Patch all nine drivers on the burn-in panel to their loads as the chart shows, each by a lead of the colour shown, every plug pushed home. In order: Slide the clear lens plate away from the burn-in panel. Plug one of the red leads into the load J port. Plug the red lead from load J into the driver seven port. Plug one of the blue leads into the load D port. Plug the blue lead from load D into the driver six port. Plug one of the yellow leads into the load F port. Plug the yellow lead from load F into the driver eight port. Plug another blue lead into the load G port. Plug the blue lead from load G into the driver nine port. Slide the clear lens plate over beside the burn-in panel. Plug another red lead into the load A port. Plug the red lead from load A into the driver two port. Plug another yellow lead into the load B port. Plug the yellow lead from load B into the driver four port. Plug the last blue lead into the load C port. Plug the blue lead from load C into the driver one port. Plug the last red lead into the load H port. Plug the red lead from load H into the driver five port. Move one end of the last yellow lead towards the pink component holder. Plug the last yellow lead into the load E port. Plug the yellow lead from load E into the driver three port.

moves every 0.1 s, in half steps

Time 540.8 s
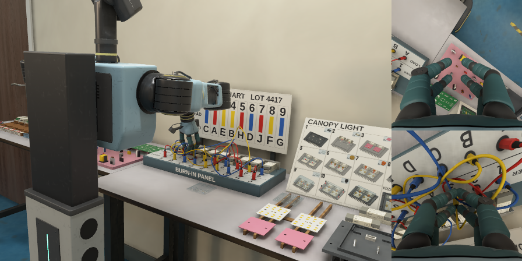C512 R498601624513597518444493582000t519496631i519506632m481507632r481491631e518533544 L409565628500598479400500501016t519516631i519484631m481483631r481516631e343521603

R500510497
R500512497
R500512497
hold
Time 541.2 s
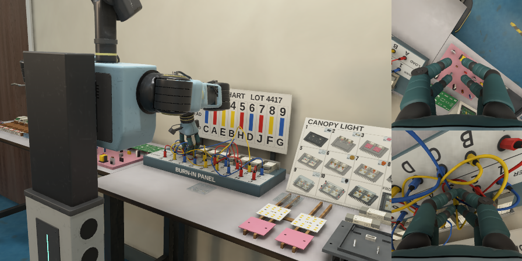C512 R498602624514597518444492582000t519496631i519506632m481507632r481491631e517534544 L409565628500598479400500501016t519516631i519484631m481483631r481516631e343521603

hold
hold
R502510497
R502514497
R501518496
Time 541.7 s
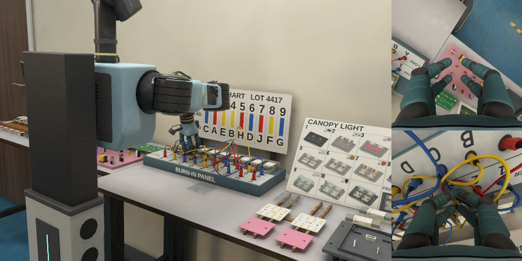C512 R498602624514597519444492582000t519496631i519506632m481507632r481491631e517534544 L409565627500598479400500501016t519516631i519484631m481483631r481516631e343521603

R501520496
R500522497
R501522498
hold
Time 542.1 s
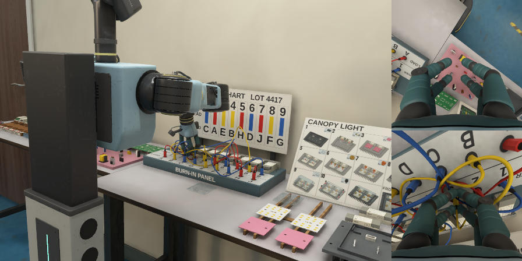C512 R497604624514597519444492582000t519496631i519506632m481507632r481491631e517535544 L409565627500598479400500501016t519516631i519484631m481483631r481516631e343521603

hold
R502512497
R502508497
R502504497
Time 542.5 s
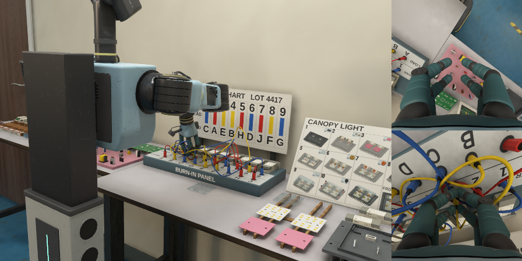C512 R497604624514597519443492582000t519496631i519506632m481507632r481491631e517535544 L409565628500598479400500501016t519516631i519484631m481483631r481516631e343521603

R502502497
R502500497
hold
R502502497
hold
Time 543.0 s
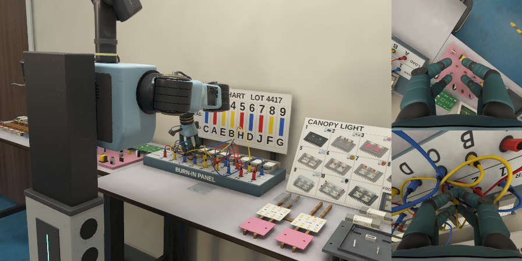C512 R497603624514597518444492582000t519496631i519506632m481507632r481491631e517535544 L409565628500598479400500501016t519516631i519484631m481483631r481516631e343521603

hold
Rt500521487i500467476m500466476r500533478
Rt500508494i500482489m500481488r500519489
Rt500493499i500503498m500501497r500500498
Rt500488501i500510500m500508499r500493500
Rt500488501m500509499r500492500
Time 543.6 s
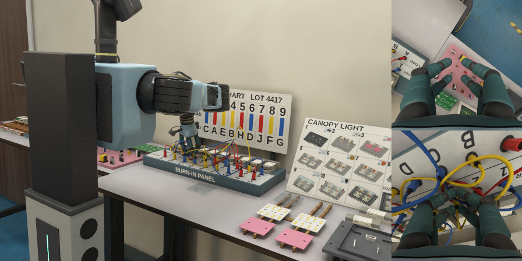C512 R498604624514597518444493582001t519490630i519508630m481510630r481489630e517535544 L409565628500598479400500501016t519516631i519484631m481483631r481516631e343521603

Rt500490502i500508501m500508501r500492501
Rt500493500m500503500r500497500
Rt500496501
R501488496m500499500r500501500
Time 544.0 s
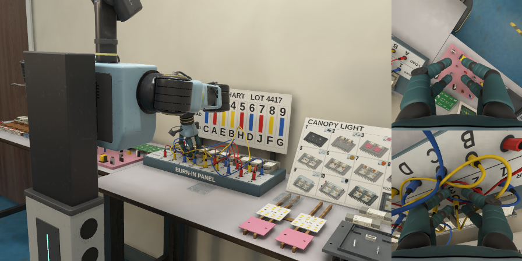C512 R498604624513597518444493582018t519481631i519516631m481517631r481483631e517535544 L409565628500598479400500501016t519516631i519484631m481483631r481516631e343521603

R501472496e503482500
R501440496t500500501e505466504
R500406497t500501500e508450499
R503384492e514446498
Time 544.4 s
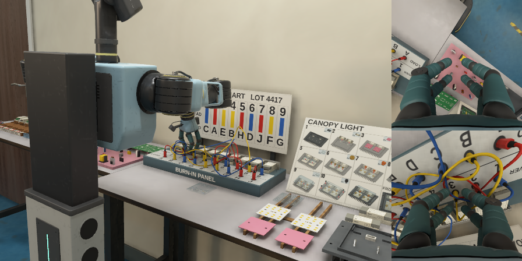C512 R498597624514597518444492582019t519481632i519516631m481516631r481484631e518531543 L409565628500598478400500501016t519516631i519484631m481483631r481516631e343521603

R508374486499502502500t500503499e517440490
R520388462496504505500
R537414428494506508500
R556442395492508511500
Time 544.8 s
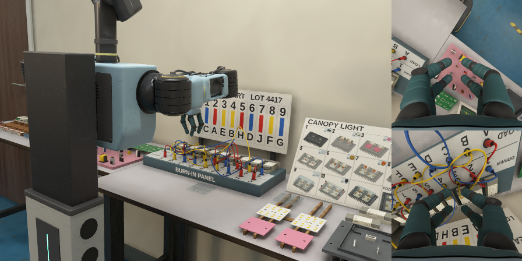C512 R500579620512598517445492583016t519483631i519516631m481516631r481484631e524522540 L409565628500598478400500501016t519516631i519484631m481483631r481516631e343521603

R571462371488508513500
R578474359487510515500e600492392
R581480351487510515500e593496382
R580482348487510515500e582496374
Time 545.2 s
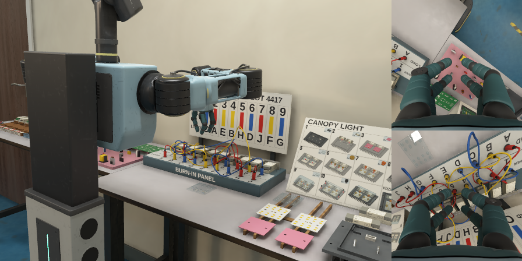C512 R511573599506599512450492586016t519484631i519516631m481516631r481484631e541520523 L409565628500598478400500501016t519516631i519484631m481483631r481516631e343521603

R580484348485510517500e572504364
R580484348485512517500e557506364
R582484350485512517500e545504357
R582484350485512517500
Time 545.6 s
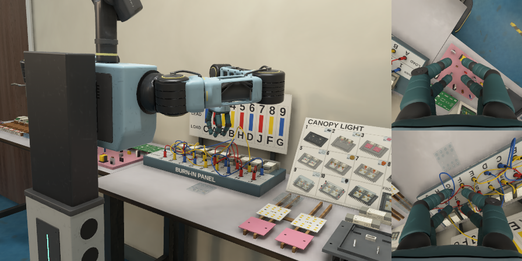C512 R524571576498600506455494589016t519484631i519516631m481516631r481484631e552520500 L409565628500598478400500501016t519516631i519484631m481483631r481516631e343521603

R582484350485510517500
R582484350485510517500
R582484350484510515500
R581486351485510514500
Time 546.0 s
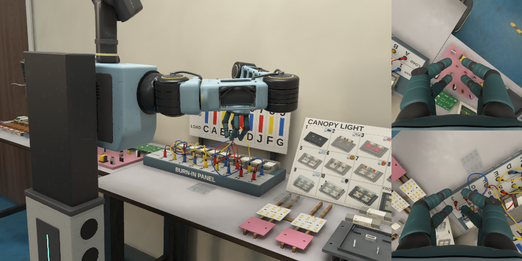C512 R537568552489599500461496592016t519484631i519516631m481516631r481484631e554522477 L409565628500598478400500501016t519516631i519484631m481483631r481516631e343521603

R580486353487510515500
R569486367488510513500
R557488391489508512500
R540492425
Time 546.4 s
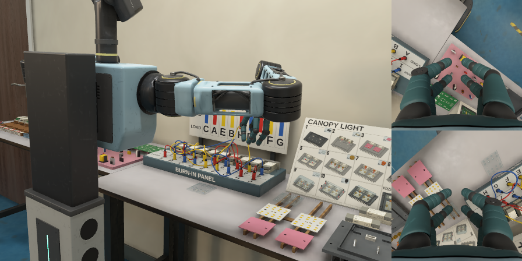C512 R548566531481598495466498594016t519484631i519516631m481516631r481484631e549524459 L409565627500598479400500501016t519516631i519484631m481483631r481516631e343521603

R522496456
hold
hold
hold
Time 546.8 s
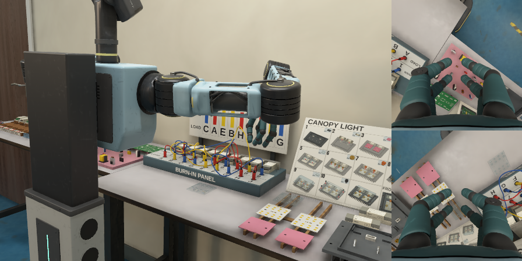C512 R551566526480598494467499594016t519484631i519516631m481516631r481484631e548524455 L409565628500598479400500501016t519516631i519484631m481483631r481516631e343521603

hold
hold
hold
hold
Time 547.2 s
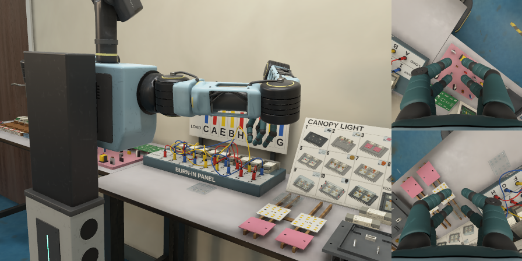C512 R551566526480598493467500594016t519484631i519516631m481516631r481484631e548524455 L409565628500598479400500501016t519516631i519484631m481483631r481516631e343521603

R498500499
hold
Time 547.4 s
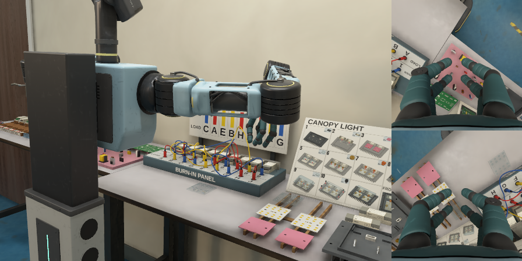C512 R551566526480598493467500594016t519484631i519516631m481516631r481484631e548524455 L409565628500598479400500501016t519516631i519484631m481483631r481516631e343521603

hold
hold
hold
hold
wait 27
done
